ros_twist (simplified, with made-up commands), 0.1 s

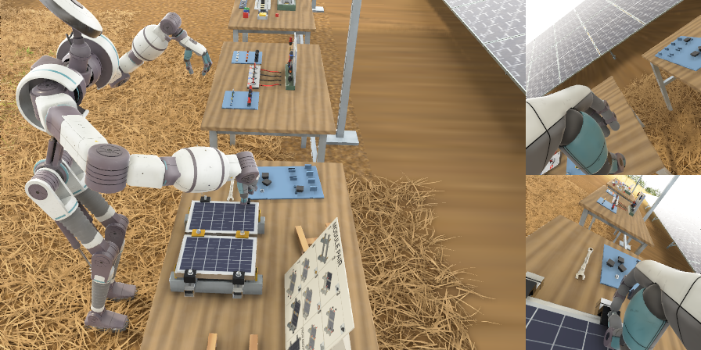R 730 -268 114, -1 -1 -100, 22 97 -1, 0, tips 24 43 133, 29 71 136, 9 55 85. L 444 524 290, 0 0 -100, -100 0 0, 40, tips 21 -28 153, 33 -89 155, 9 -88 155. Base. Camera 807 -1739 1232, -1 83 -56, 100 3 2

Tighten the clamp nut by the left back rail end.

right_twist: {linear: {x: 0.000, y: 0.000, z: 0.000}, angular: {x: -0.02, y: 0.02, z: -1.25}}
right_gripper: {position: 0.000}
right_thumb: {thumb_x: 0.000, thumb_y: 0.000, thumb_z: 0.000}
right_index: {index_x: 0.000, index_y: 0.000, index_z: 0.000}
right_middle: {middle_x: 0.000, middle_y: 0.000, middle_z: 0.000}
left_twist: {linear: {x: 0.000, y: 0.000, z: 0.000}, angular: {x: 0.00, y: 0.00, z: 0.00}}
left_gripper: {position: 0.040}
left_thumb: {thumb_x: 0.000, thumb_y: 0.000, thumb_z: 0.000}
left_index: {index_x: 0.000, index_y: 0.000, index_z: 0.000}
left_middle: {middle_x: 0.000, middle_y: 0.000, middle_z: 0.000}
cmd_vel: {linear: {x: 0.000, y: 0.000}, angular: {z: 0.00}}
